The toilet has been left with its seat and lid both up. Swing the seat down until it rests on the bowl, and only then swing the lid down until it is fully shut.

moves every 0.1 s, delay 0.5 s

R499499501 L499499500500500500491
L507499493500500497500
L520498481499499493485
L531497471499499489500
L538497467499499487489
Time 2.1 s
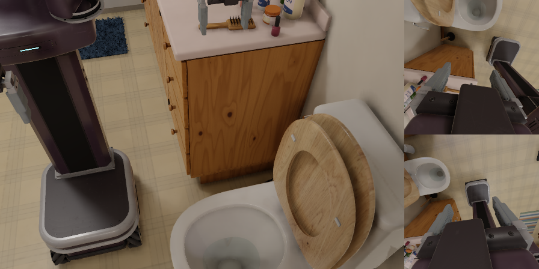C551 R409616350500600500403500475094e364526391 L511627438499600500403499475094e461522441

L540497466499498486500
L540497466499498486488
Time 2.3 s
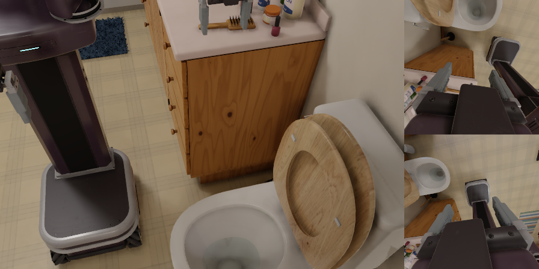C551 R409616350500600500403500475094e364526391 L512627437500600500403500475085e461522441

L541497467498499486500
L542497468498499485493
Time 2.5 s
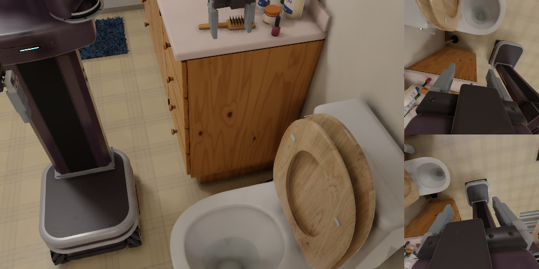C551 R409616350500600500403500475094e364526391 L517627432506600500404506474075e462523439

L543497469499499485500
L545497470499499485500
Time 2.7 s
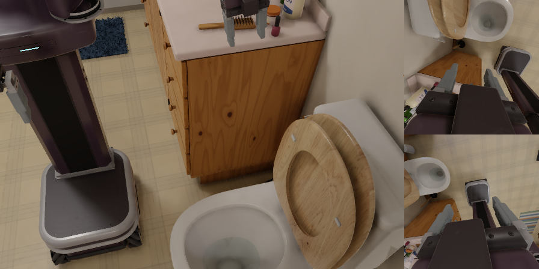C551 R409616350500600500403500475094e364526391 L526627425516599500405515474064e464524436

L546499473498498485500
L548500477498498485500
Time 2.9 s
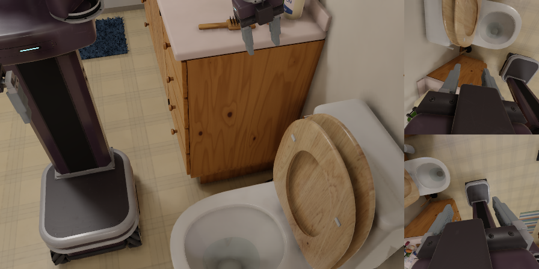C551 R409616350500600500403500475094e364526391 L536627417525597500407524472052e467527432

L544501485499499488500
L538502493499500491500
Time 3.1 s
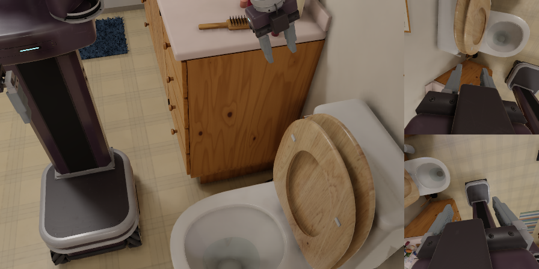C551 R409616350500600500403500475094e364526391 L545626410535594500410534471045e470530429

R498499501 L525501499499500494500
L510499501
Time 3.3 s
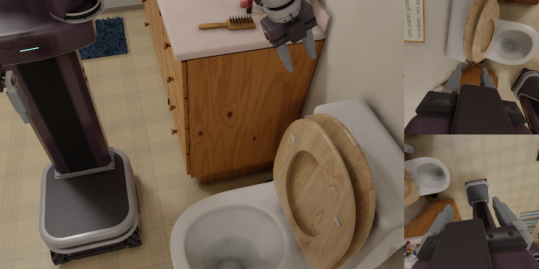C551 R409616350500600500403500475094e364526391 L556626404545589500415543470045e474534425

L501498501500500498500
hold
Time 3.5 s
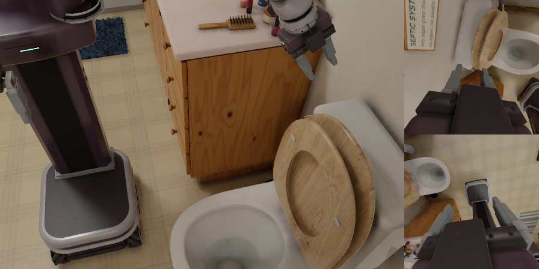C551 R409616350500600500403500475094e364526391 L566627399553585500419550469045e479540422

hold
hold
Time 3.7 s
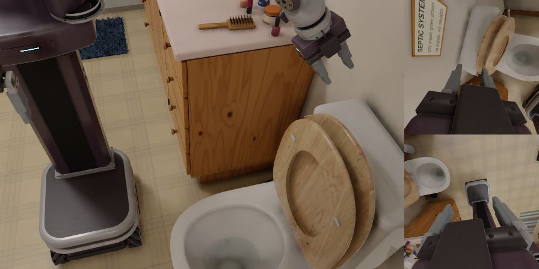C551 R409616350500600500403500475094e364526391 L574628398557582499422554468045e483546420

hold
hold
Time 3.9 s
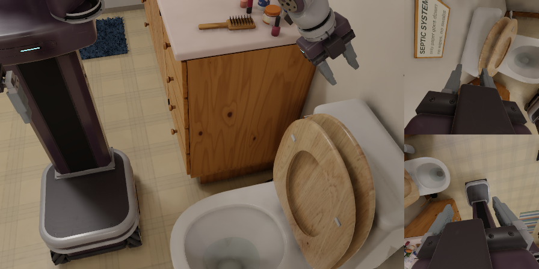C551 R409616350500600500403500475094e363526391 L575628398558581499423555468045e484547420

L498497502
hold
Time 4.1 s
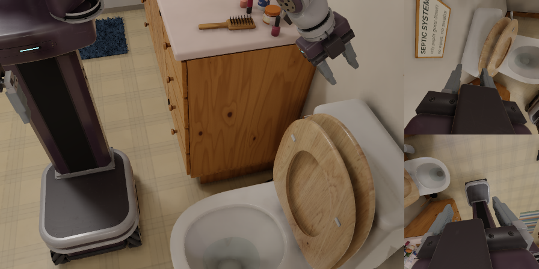C551 R409616350500600500403500475094e363526391 L575628398559581499423555468045e484547420

hold
L498499501
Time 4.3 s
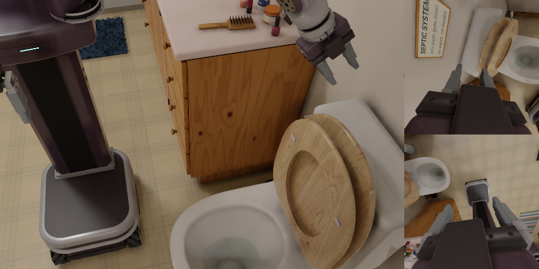C551 R409616350500600500403500475094e364526391 L575628398559581499423555468045e484547420

hold
R499500501
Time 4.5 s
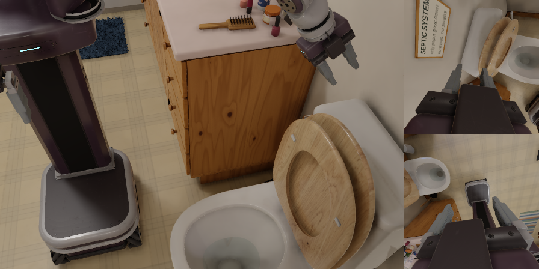C551 R409616350500600500403500475094e364526391 L575628398559581499423555468045e484547420

R498503501e501504500 L498502501e501504500
R498507501e501509500 L498507501e501509500
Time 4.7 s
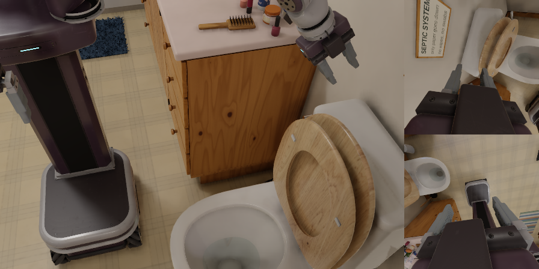C551 R409616350500600500403500475094e364526391 L575628398559581499423556468045e484547420

R499512500e501514500 L499512501e501515500
R499518500e501518499 L499517501e501519499
R499522501e502520499 L499521501e502522499
R499523501e502521499 L499522500e502523499
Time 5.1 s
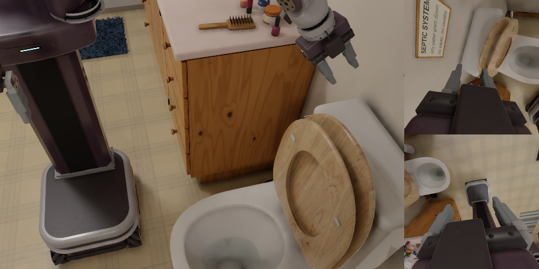C551 R409616350500600500403500475094e364526391 L575628398559581499423555468045e484547420

R498520501e501521500 L498520501e501521499
R498518501e500520500 L498518501e500520500
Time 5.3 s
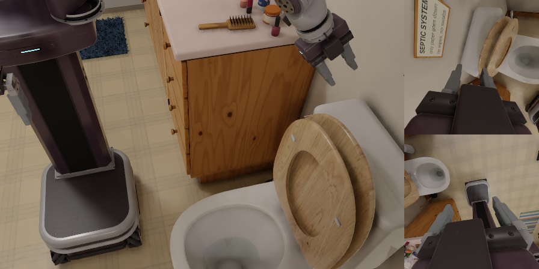C551 R409618350500600500403500475094e364528391 L575630398559581499423555468045e484549420

R498519501e501520500 L498517501e501521500
R499520501e501520499 L499518501e501521499
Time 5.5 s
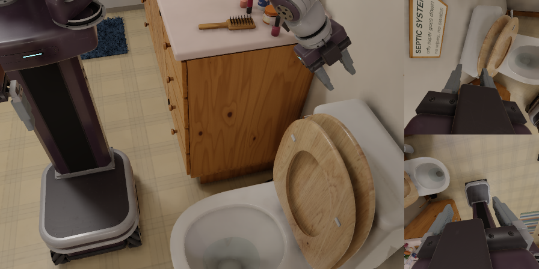C551 R409622350500600500403500475094e364532390 L575634398559581499423555468045e484553420

R499519501e501520500 L499519501e501521499
R499517501e500519500 L499517500e500520500
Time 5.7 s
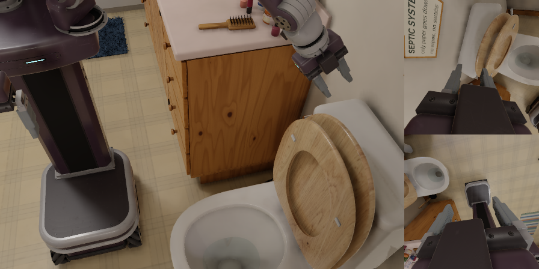C551 R409628350500600500403500475094e364536390 L575639398559581499423555468045e484558420

R498518501e500520500 L498517501e500520500
R498518501e500520500 L498517501e500520500
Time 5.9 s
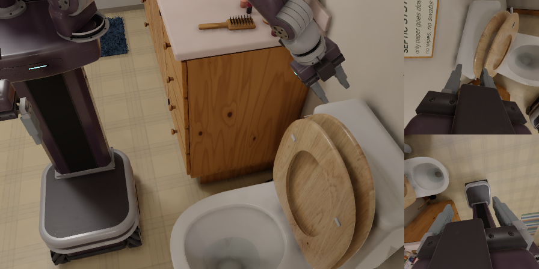C551 R409632350500600500403500475094e364541390 L575644398559581499423555468045e484562420

R499518501e501520500 L498518501e501521500
R499519501e501520499 L499519500e501521499
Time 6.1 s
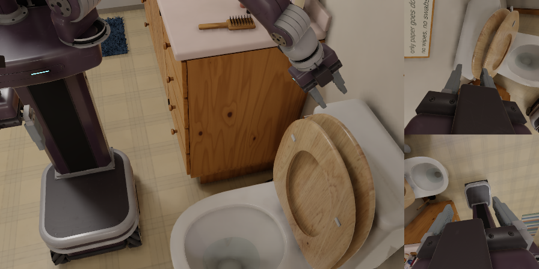C551 R409637350500600500403500475094e364545390 L575648398559581499423555468045e484566420

R499518500e501520500 L499518500e501520499
R499517500e500519500 L499516501e500519500
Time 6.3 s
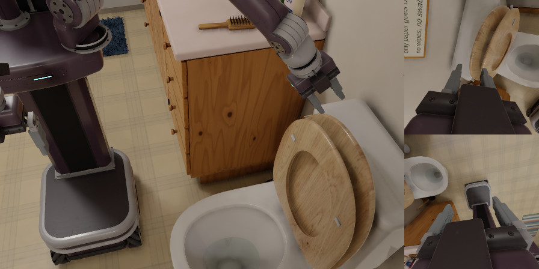C551 R409641350500600500403500475094e364549390 L575653398559581499423555468045e484571420

R498519501e501520500 L498517501e500520500
R498519501e501520500 L498518501e501521500
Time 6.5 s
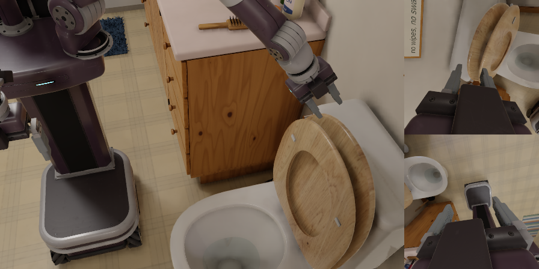C551 R409645350500600500403500475094e364554390 L575657398559581499423556468045e484575420

R499518501e501520500 L499518501e501521500
R499519501e501520500 L499518501e501521500
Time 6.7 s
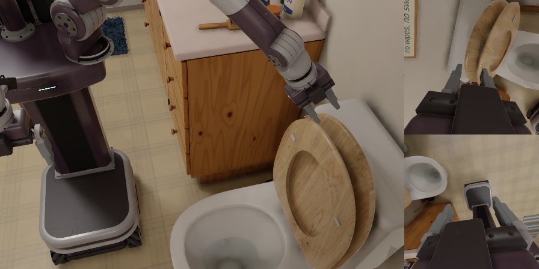C551 R409650350500600500403500475094e364558390 L575661398559581499423555468045e484579420

R499517501e500519500 L499516501e501520500
R499513501e499518501 L499512500e500518500
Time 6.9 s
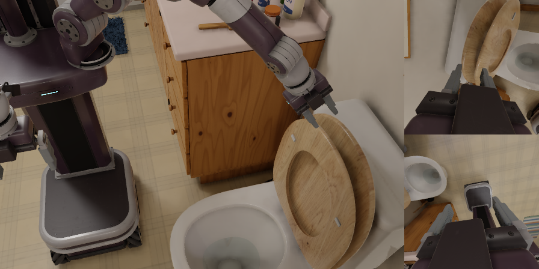C551 R409654350500600500403500475094e364563390 L575665398559581499423555468045e484584420

R499507500e499512501 L499507500e500512500
hold
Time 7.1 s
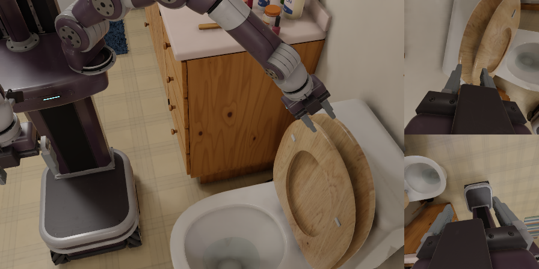C551 R409658350500600500403500475094e364567390 L575670398559581499423555468045e484588420

hold
hold
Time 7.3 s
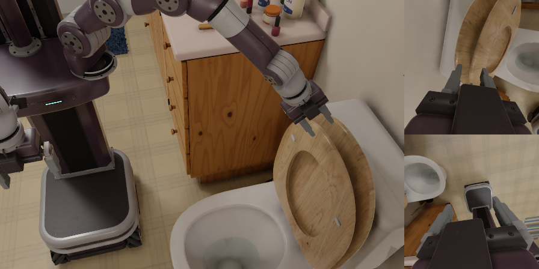C551 R409663350500600500403500475094e364571390 L575674398559581499423555468045e484592420

R499500501
hold
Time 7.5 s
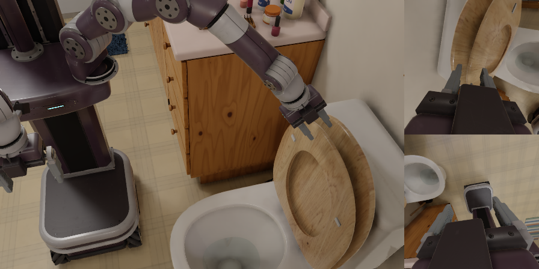C551 R409666350500600500403500475094e364575391 L575677398559581499423555468045e484596420

L500501501
L505508501
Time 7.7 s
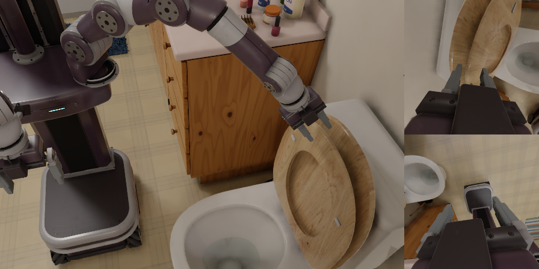C551 R409666350500600500403500475094e364576391 L575678398559581499423555468045e484597420

L509514501
L510515501
L508512500500500500496
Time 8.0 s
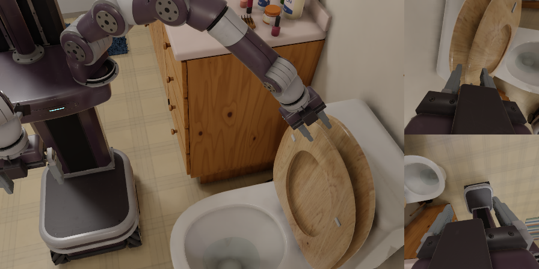C551 R409666350500600500403500475094e364576391 L575678398559581499423555468045e484597420

L505507500
L501504500500500499496
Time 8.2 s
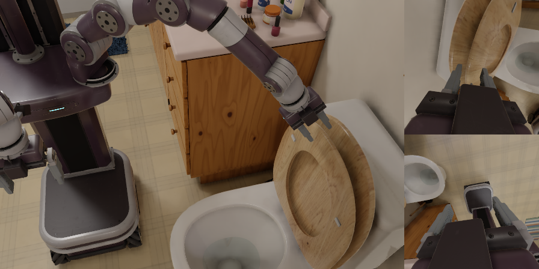C551 R409666350500600500403500475094e364576391 L575678398559581499423555468045e484597420

L493501499
L484499497500501499496
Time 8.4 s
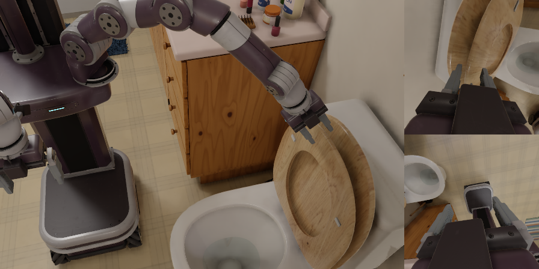C551 R409666350500600500403500475094e364576391 L577682398558581499423555468045e486601420

L475498495
L467499493500501499496
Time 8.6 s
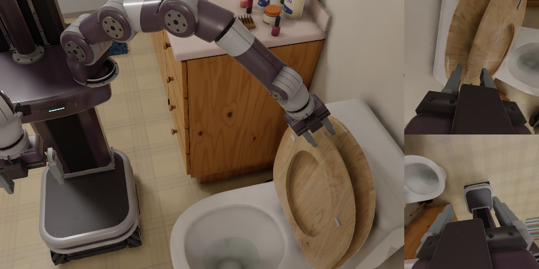C551 R409666350500600500403500475094e364576391 L580685398558581499423555468042e488604419

L459502491501502499500
L453505489501502499496
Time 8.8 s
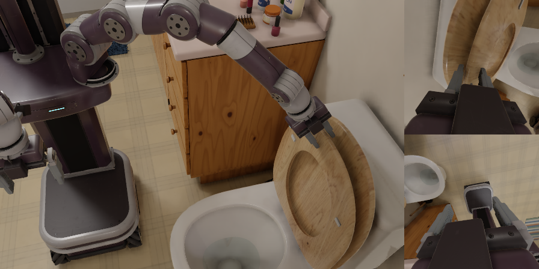C551 R409666350500600500403500475094e364576391 L580686398559581500423555468038e489605419

L449508489500502499500
L449510488501502500496
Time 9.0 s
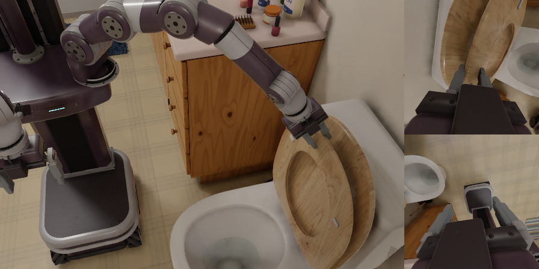C551 R409666350500600500403500475094e364576391 L577686397559581499423556469034e487603419

L449514488501502500500
L450517489501503499496
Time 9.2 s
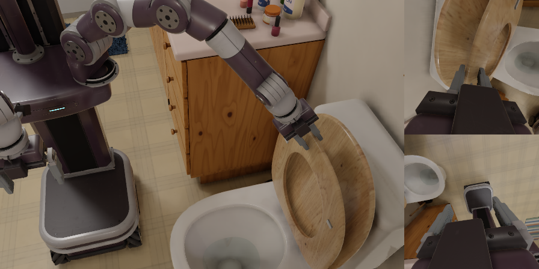C551 R409666350500600500403500475094e364576391 L570686396560580499424557469031e483599418

L450520489502503499500
L451523489502502500496
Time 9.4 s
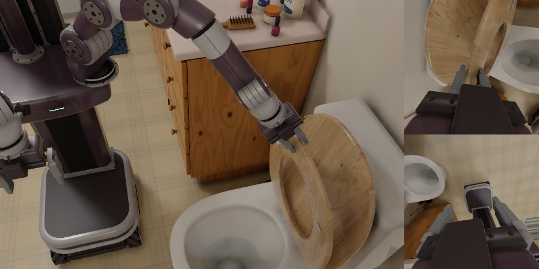C551 R409666350500600500403500475094e364576391 L560687393561579498424558471029e477596417

L453526489501502500500
L455528490501502499496
